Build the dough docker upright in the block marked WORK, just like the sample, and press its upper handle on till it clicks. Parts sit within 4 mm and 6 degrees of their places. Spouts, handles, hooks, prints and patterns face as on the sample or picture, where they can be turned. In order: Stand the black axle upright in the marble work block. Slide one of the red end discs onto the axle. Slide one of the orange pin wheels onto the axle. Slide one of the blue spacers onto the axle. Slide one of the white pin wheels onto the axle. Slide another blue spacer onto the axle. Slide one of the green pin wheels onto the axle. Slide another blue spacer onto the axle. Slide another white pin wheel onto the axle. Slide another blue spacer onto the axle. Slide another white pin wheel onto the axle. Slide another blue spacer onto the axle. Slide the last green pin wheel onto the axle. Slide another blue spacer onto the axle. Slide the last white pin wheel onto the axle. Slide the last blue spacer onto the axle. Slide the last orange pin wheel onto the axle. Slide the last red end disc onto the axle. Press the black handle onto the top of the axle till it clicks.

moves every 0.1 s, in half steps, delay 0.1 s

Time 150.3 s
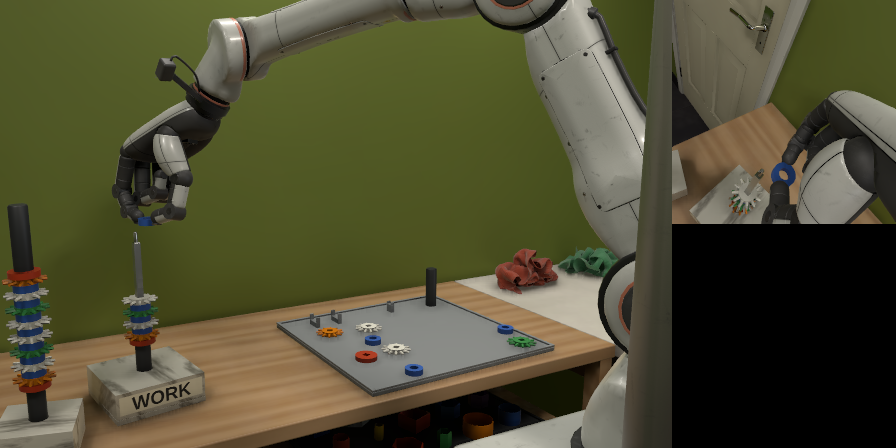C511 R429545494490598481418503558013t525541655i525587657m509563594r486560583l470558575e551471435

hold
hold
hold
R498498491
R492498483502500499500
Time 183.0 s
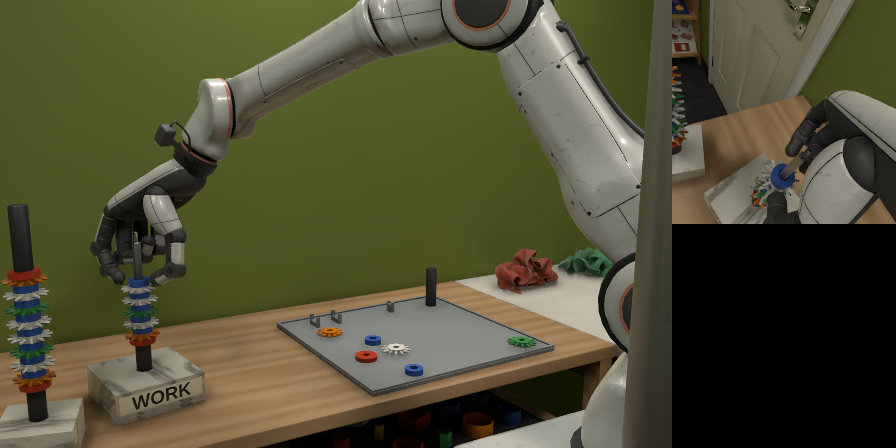C511 R425566488496598479410505543031t522530658i523603659m509562605r486559591l470554583e544476439

R522480534
R532484544500502500500r500499501l500500501
R551492549500510500500r500499501
R573502547502518499500
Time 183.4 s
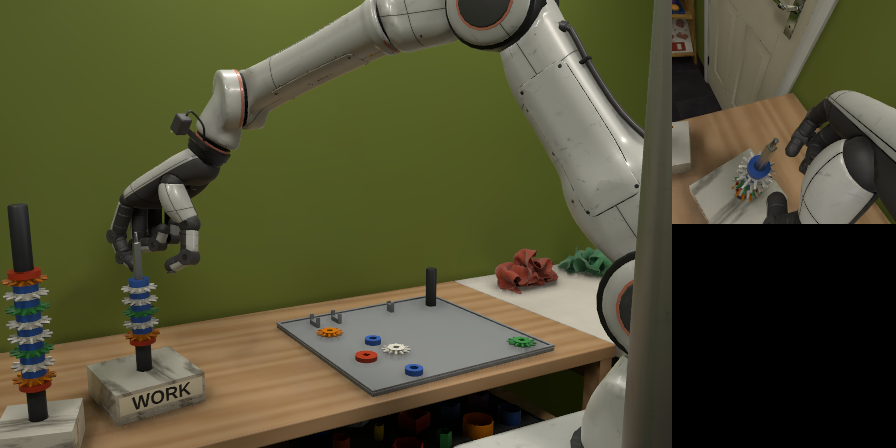C511 R430563497496598479410505544031t522530657i523603659m509562605r486558593l470555584e546475441

R591510541502528499500
R594514532502534499500
R595516527502536499500
R590516523502536499500
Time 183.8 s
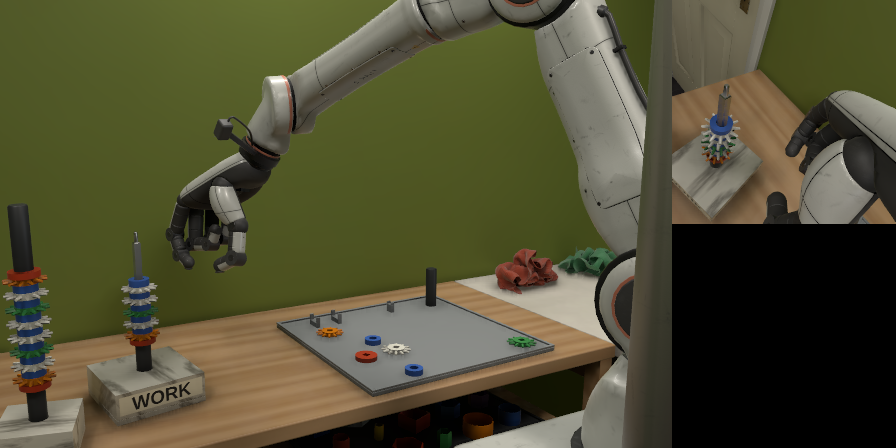C511 R447565505492598480420505560031t522530657i523603659m509562605r486557594l469555585e556470437

R586516519503538498500
R579514516503538498500
R575514514503536498500
R572514514502536496500
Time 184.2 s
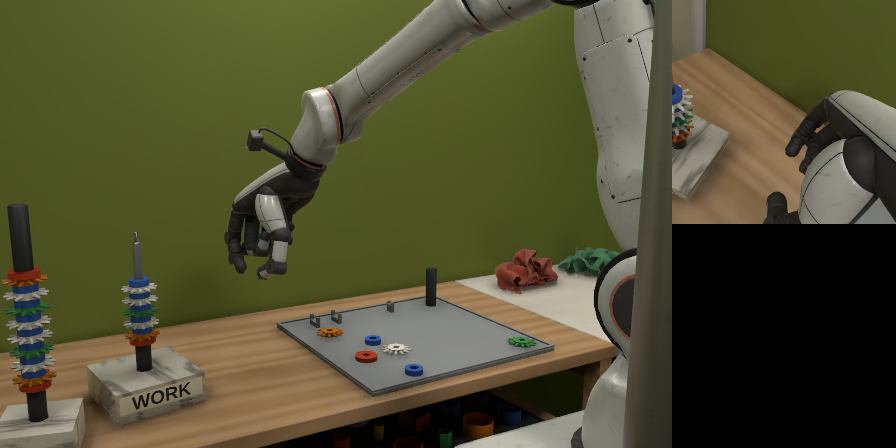C511 R467569510485598485443504582031t522530657i523603659m509562605r486557594l469555585e566465430

R570512514502538496500
R570512514503538498500
R568514512502538499500
R566512512500538497500
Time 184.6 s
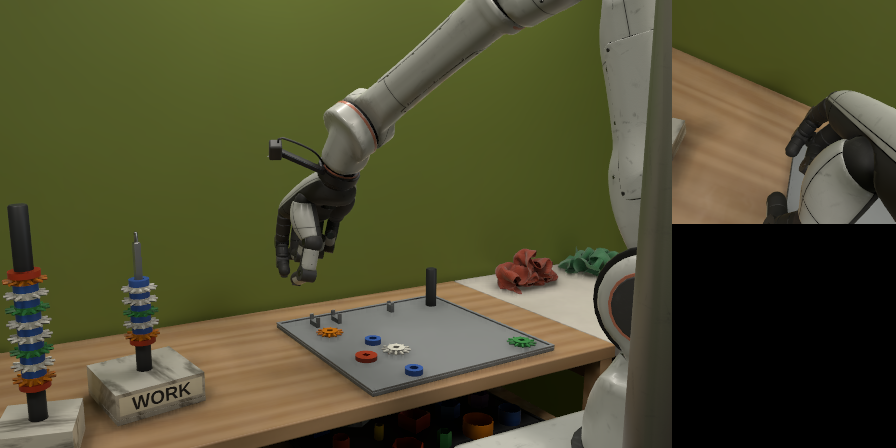C511 R482573514482598490469504595031t522530657i523603659m509562605r486557594l469555585e572463425

R564512513502538496500
R564512513502538496500
R563512512503536498500
R560512511503536498500
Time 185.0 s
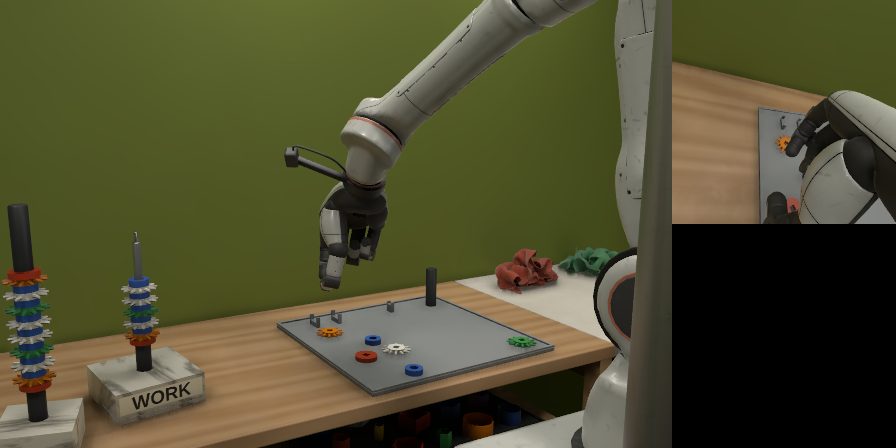C511 R495576517480598496497504600031t522530657i523603659m509562605r486557594l469555585e576463421

R560512511500538497500
R561512513500538497500
R563512512503538498500
R561512510503538498500
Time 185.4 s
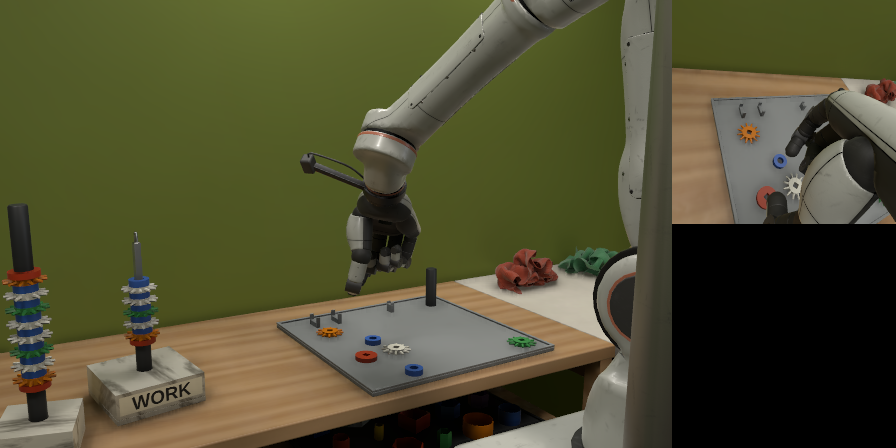C511 R509579520480598502525503597031t522530657i523603659m509562605r486557594l469555585e578462420

R561512513502538499500
R561514513500538497500
R561514513500538497500
R561514513503538498500
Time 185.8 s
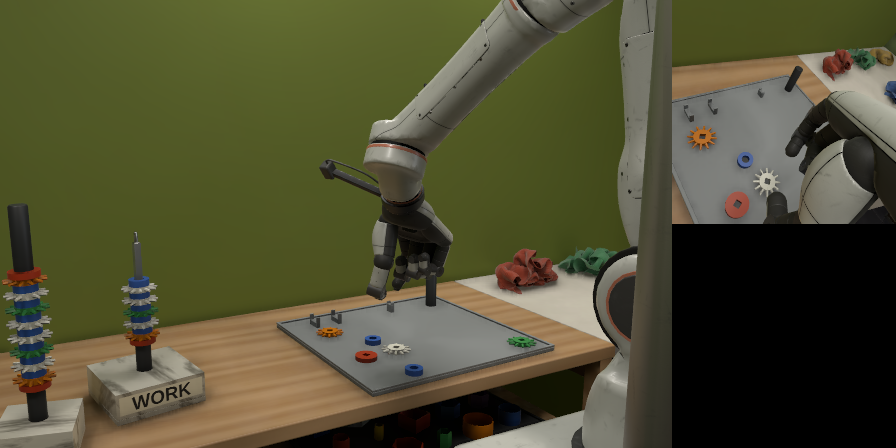C511 R522582523482598508551503586031t522530657i523603659m509562605r486557594l469555585e577462421

R564514513503538498500
R563514512500538497500
R567514514500540497500
R567514514502538499500
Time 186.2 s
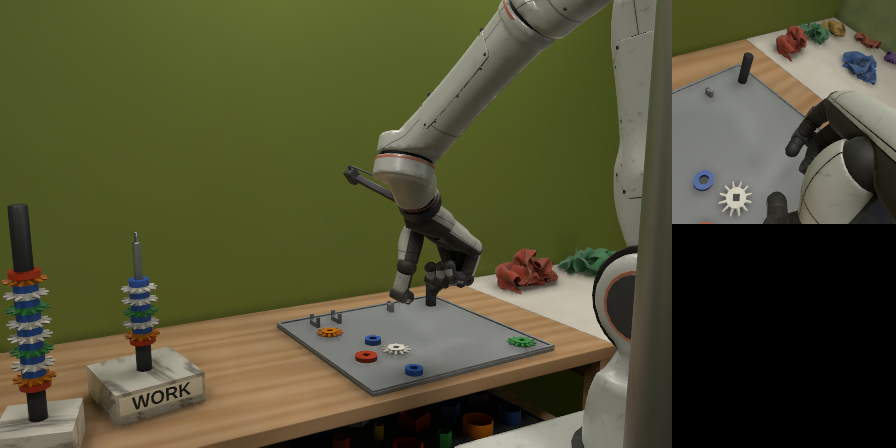C511 R536585526485598513574502567031t522530657i523603659m509562605r486557594l469555585e576463424

R570516514502538499500
R571518515502538499500
R575520517502538496500
R578520518502538496500
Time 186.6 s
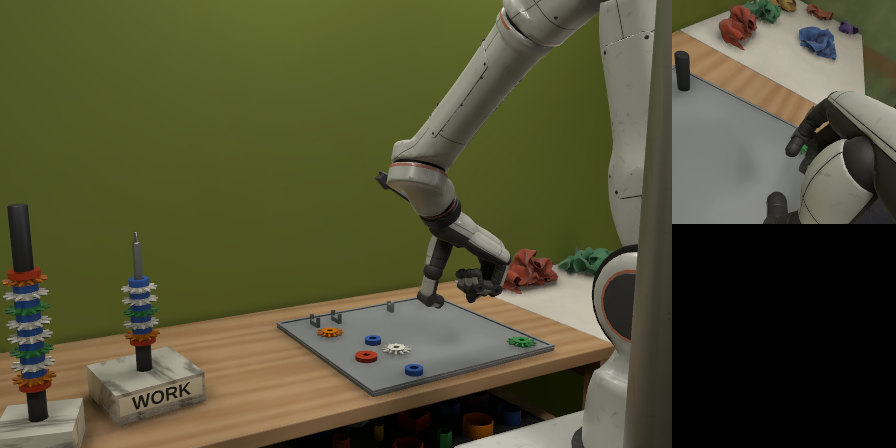C511 R552589530489598518590502543031t522530657i523603659m509562605r486557594l469555585e574464429

R583524518502538499500
R586530519502536499500
R585536520502534499500
R578542518500530497500
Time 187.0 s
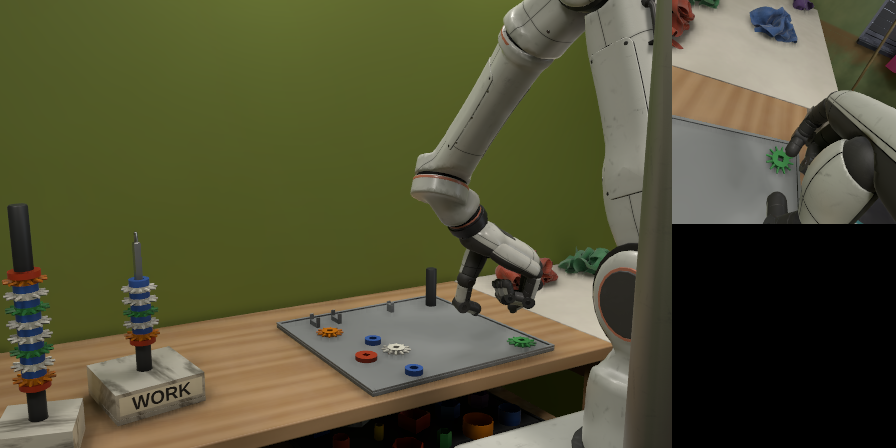C511 R570595534495598520599501517031t522530657i523603659m509562605r486557594l469555585e573466437

R558548513500520497500
R535548508503510498500
R517542502
R507532499
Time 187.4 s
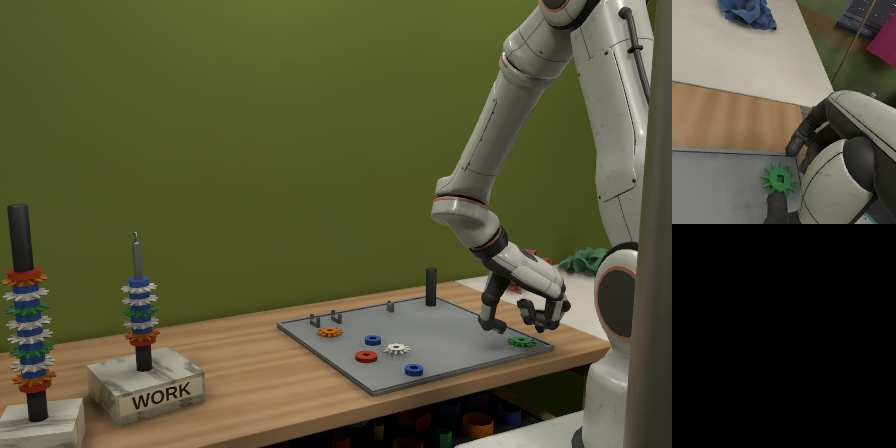C511 R582605537498598521600501504031t522530657i523603659m509562605r486557594l469555585e573469447

R502516499
hold
R499498498500500500500
hold
R500500500t501503497i500497497
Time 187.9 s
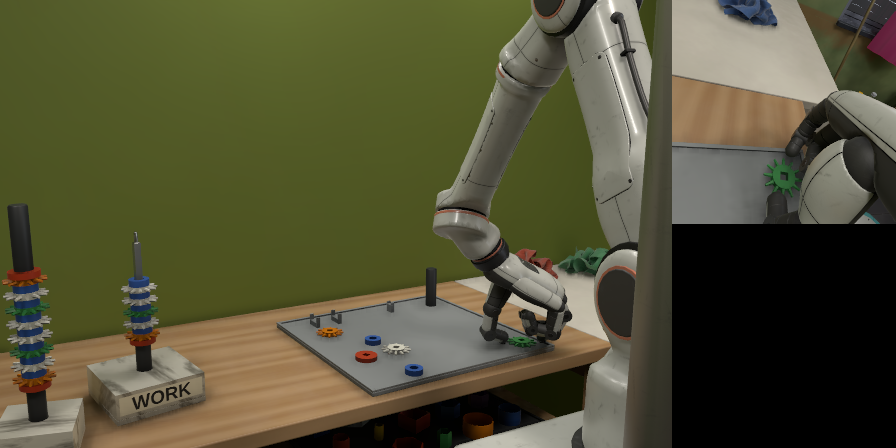C511 R582609537499598522600500504031t522530657i523603659m509562605r486557594l469555585e572471450

R499506498500498500500t502505497i501495497
R499512498500496500500t501505498
R500510497i501495500
Rt499498501i500496501
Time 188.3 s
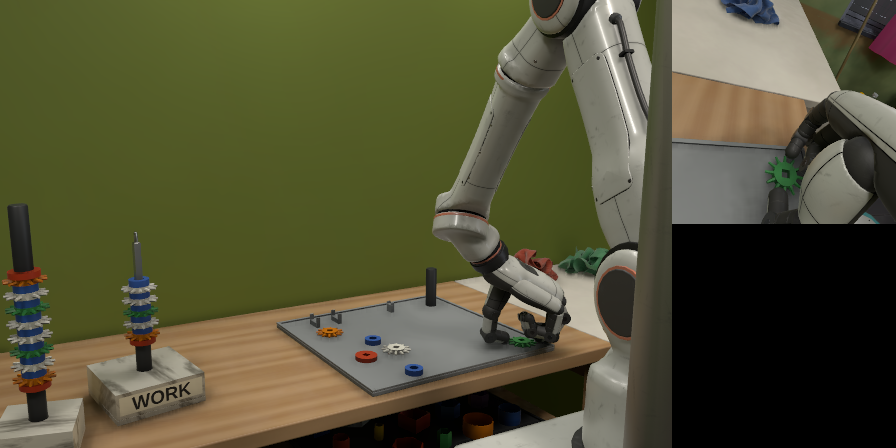C511 R582610537499598522600500505024t524534655i524598656m509562605r486557594l469555585e571471451

Rt500501500i499501501
Rt501504499i500500499m500500499r500500499l501501499
Rt501505499i500499499m500500496r500500496l501501497
R502502499m500500495r500500496l501501496
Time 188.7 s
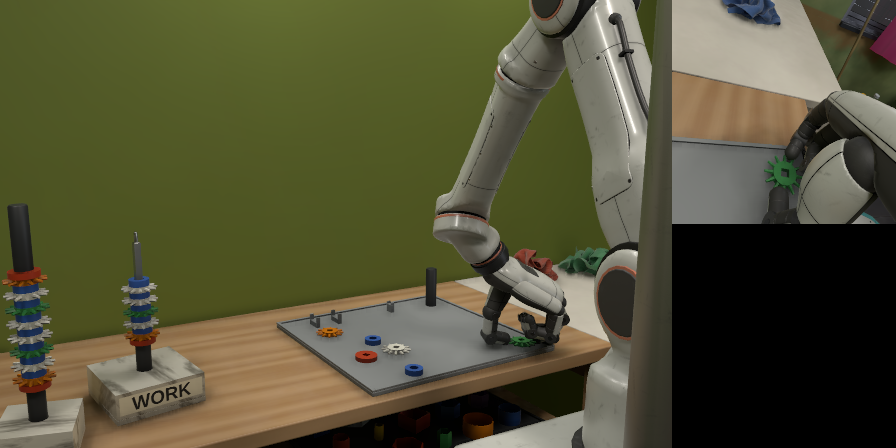C511 R582610537499598522600500506023t524535655i524597656m509562605r486557593l470555584e571471451

R502494499t500504499i500497500m500500495r500500496l501500496
R502484499m500500496r500500496l500501497
R502470499m500501496r500501496l500501497
R502462499
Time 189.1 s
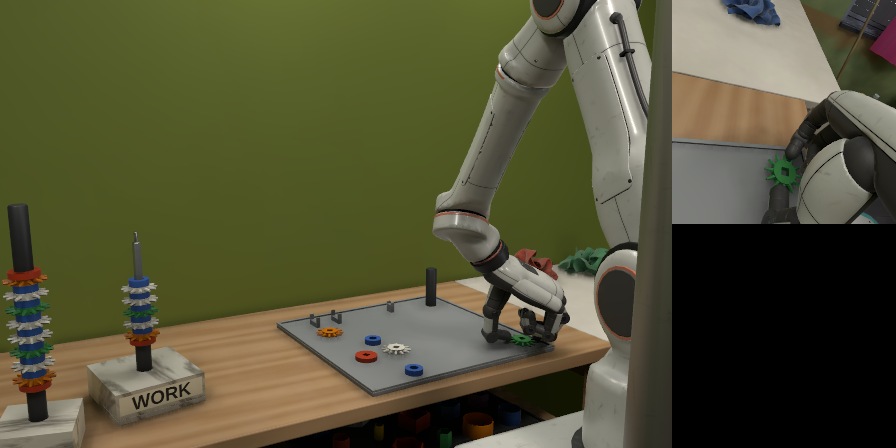C511 R582609537499598522600500506021t524537654i524597656m509562598r486557588l470556579e572471450

R502466499
R502476499
R500488500
hold
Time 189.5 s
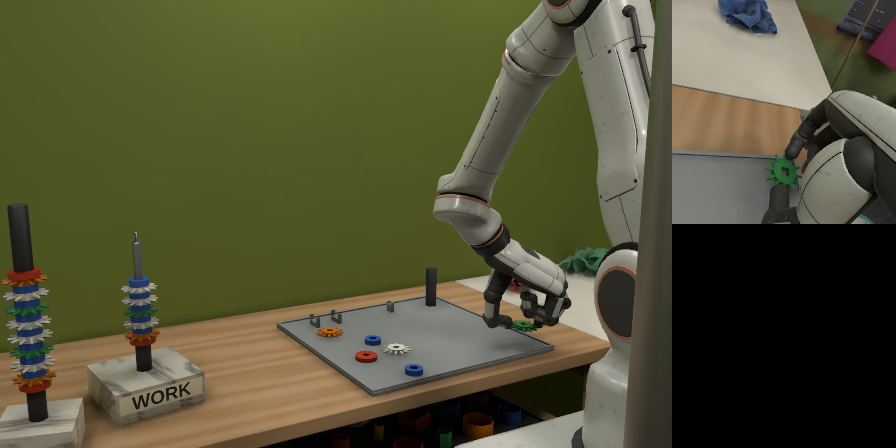C511 R582602537499598522600500506022t524537654i524597656m509563596r486558586l470557577e573469446

hold
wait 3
R499500498
hold
hold
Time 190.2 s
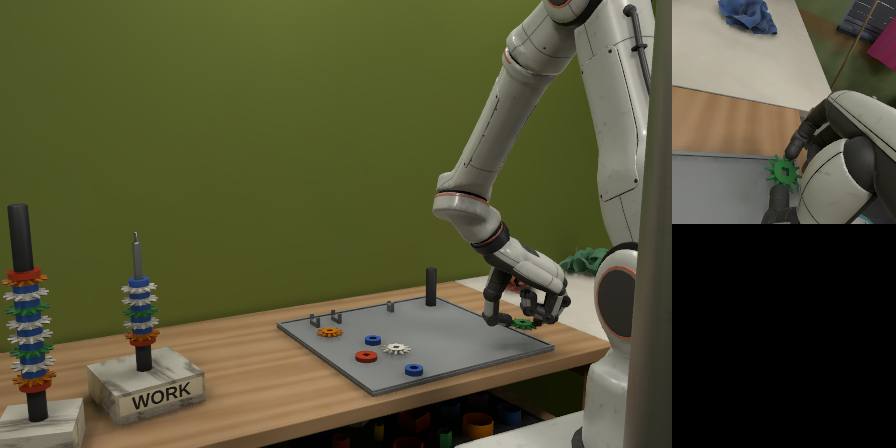C511 R582602537499598522600500506022t524537654i524597656m509563596r486558586l470557577e573469446

hold
R489486496500498500500
R475474491500494500500t500504500
R460466485500490500500
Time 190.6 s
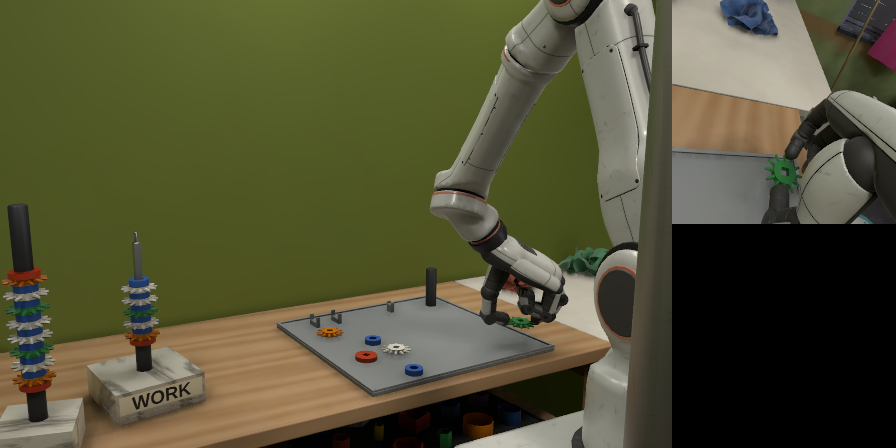C511 R580600536498598522600500507021t524537654i524597656m509563596r486558586l470557577e573468445

R447466481500486500500i501496499
R434464478500482500500
R422462475499476498500
R415462473499472498500
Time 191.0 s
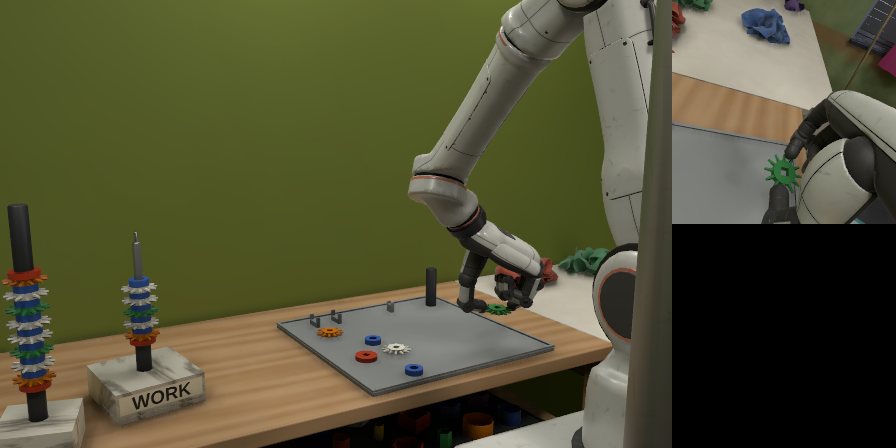C511 R567592532497598522598499519021t524538655i524597657m509563596r486558586l470557577e573466437

R412462473500470500500
R411462471500466500500
R411464471498464501500
R415466473498464501500
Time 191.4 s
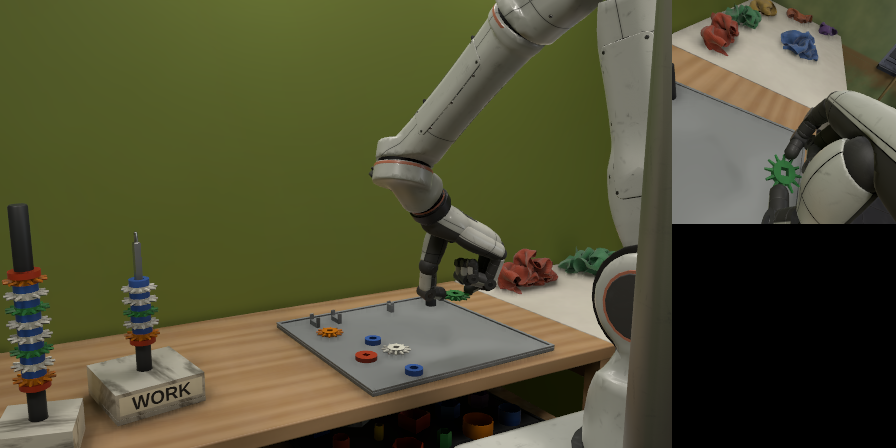C511 R547584526494598521591497541021t524537655i524597657m509563596r486558586l470557577e573464428

R417468476498462501500
R420470476498462501500
R422470475498464501500
R422468475500464500500
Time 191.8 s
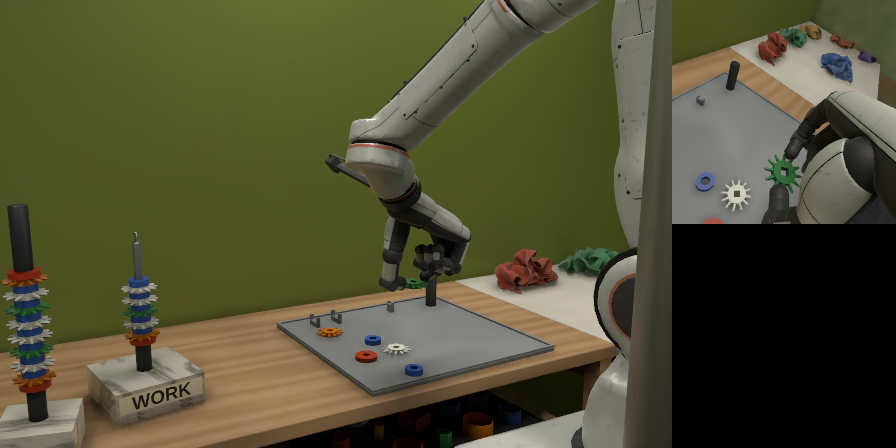C511 R528577520489598518576497565021t524537655i524597657m509563596r486558586l470557577e575463422

R424470478500464500500
R424470478498462501500
R424470478498462501500
R426470477498464501500
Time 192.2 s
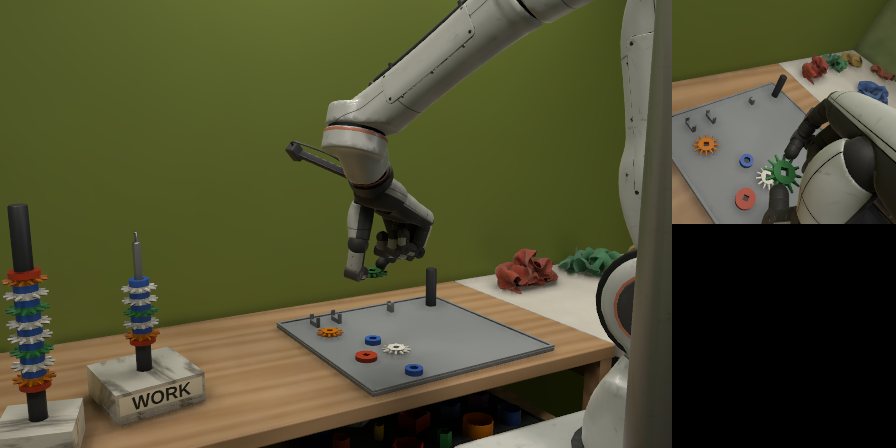C511 R511571515486598514556496583021t524537655i524597657m509563596r486558586l470557577e577462419

R424470478500464500500
R424470478500464500500
R423470477498464501500
R421468478498462501500
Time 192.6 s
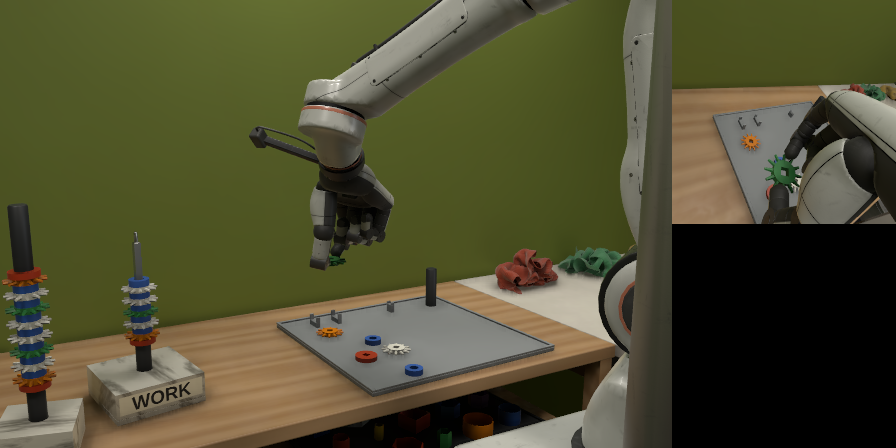C511 R496565510485598511535495594021t524537655i524597657m509563596r486558586l470557577e577462418

R420468476500462500500
R416468475498464501500
R415466476500464503500
R412464475500464503500
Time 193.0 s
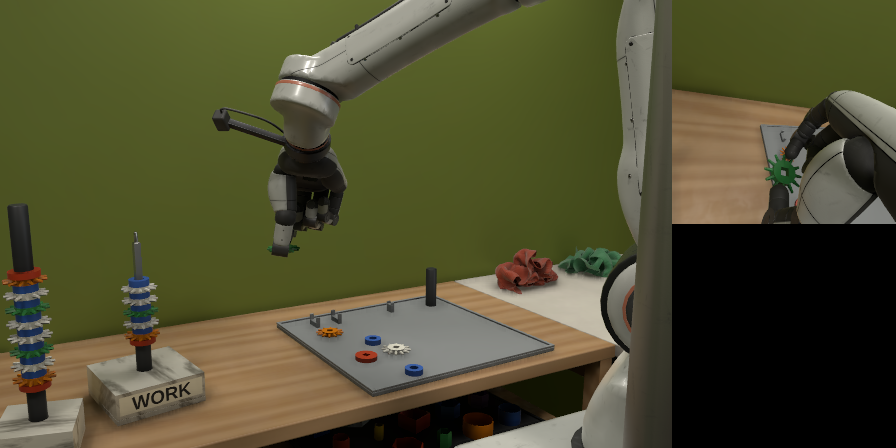C511 R478558505484598506508495600021t524537655i524597657m509563596r486558586l470557577e575463418

R411466474500466500500
R408466474500466500500
R409468475498470501500
R415470476500474503500
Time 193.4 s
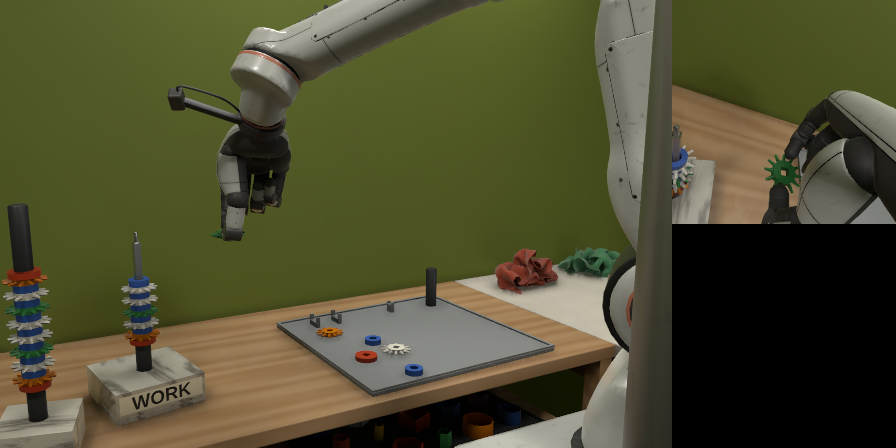C511 R455550498484599502479495598021t524537655i524597657m509563596r486558586l470557577e568464421

R423474477500478503500
R434480478500482503500
R448486483500488503500
R462492487500494503500
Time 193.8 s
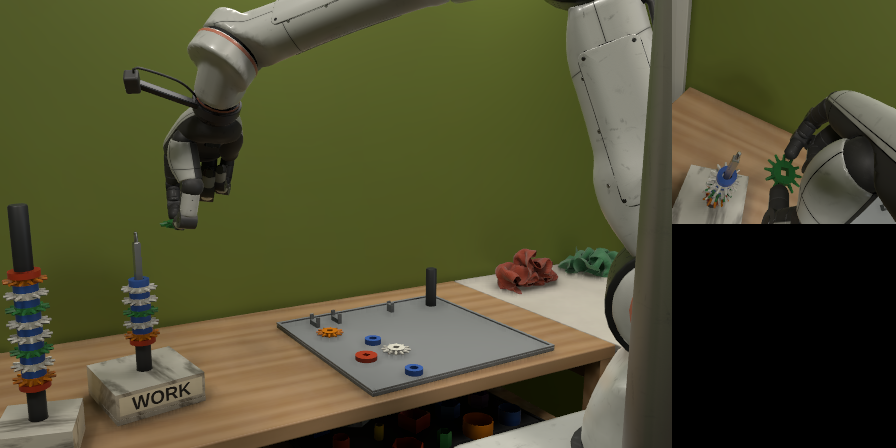C511 R439545493484599499464495593021t524537655i524597657m509563596r486558586l470557577e560466424

R471498490
hold
R499500498
hold
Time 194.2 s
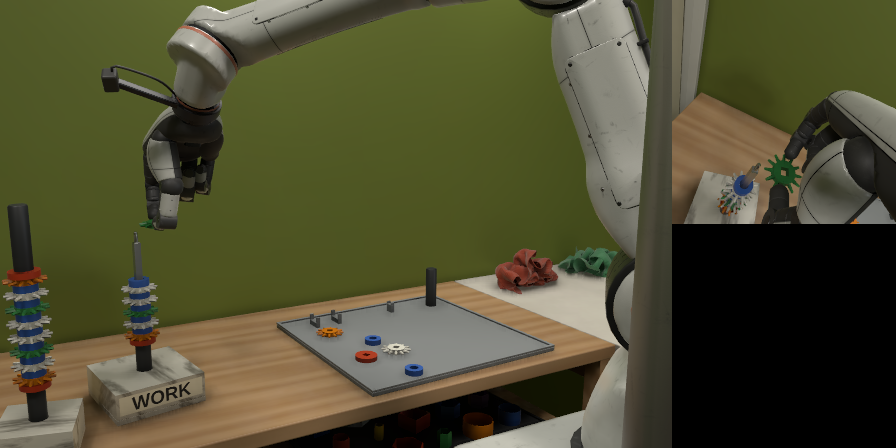C511 R433545491484599499463495593021t524537655i524597657m509563596r486558586l470557577e555467425

hold
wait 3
R504496499
hold
hold
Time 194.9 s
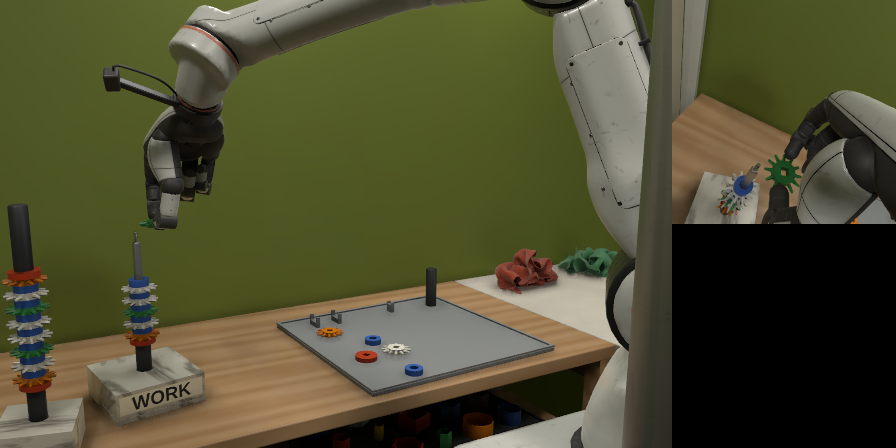C511 R433545491483599499463495593021t524537655i524597657m509563596r486558586l470557577e556467424

hold
R492498496499502498500
R480498491499504498500
R473498488499506498500
R473500488
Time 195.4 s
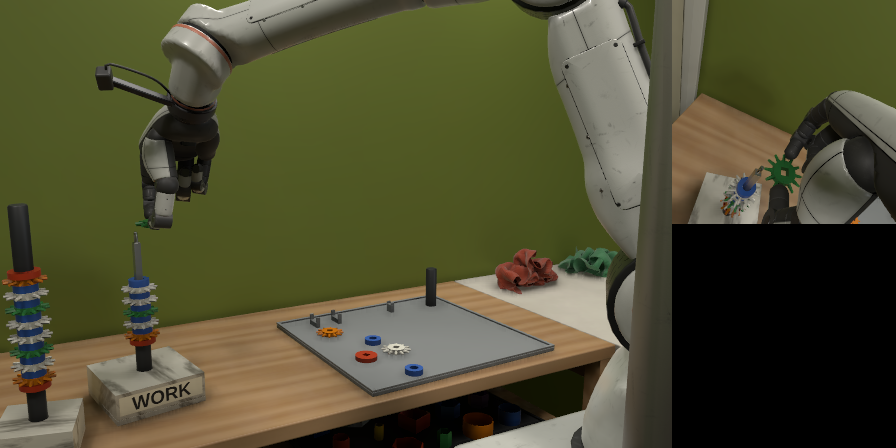C511 R431545490484599499464496593021t524537655i524597657m509563596r486558586l470557577e553468425

R480500491
R489504493
R496506495498500501500
R502510499
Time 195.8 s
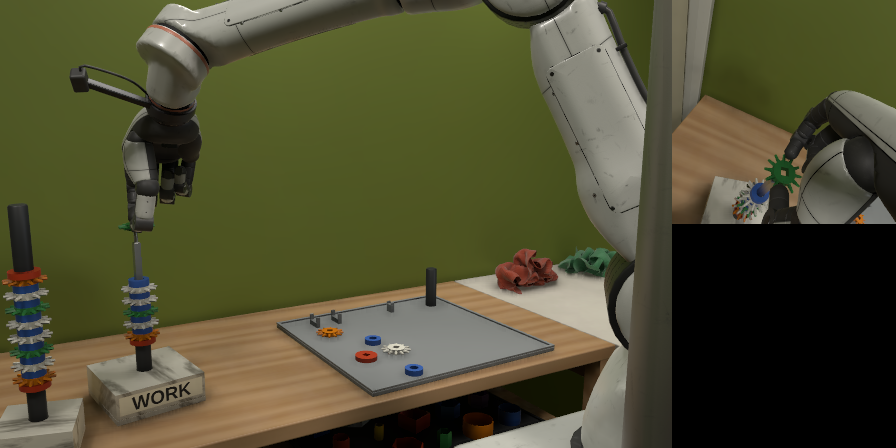C511 R426546488485599498466496594021t524537655i524597657m509563596r486558586l470557577e549470425

R503512500
R502512499
R502514499
R503514500
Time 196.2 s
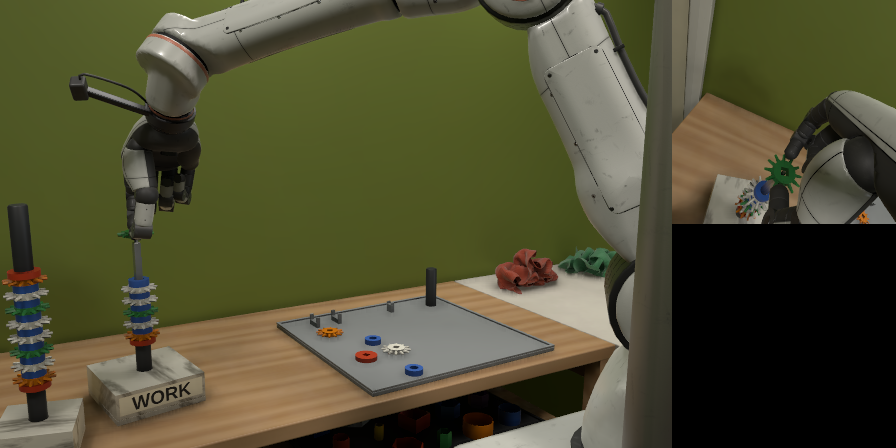C511 R426549488485599498466497594021t524537655i524597657m509563596r486558586l470557577e548470426

R504512502
R503510500
R503506500
hold
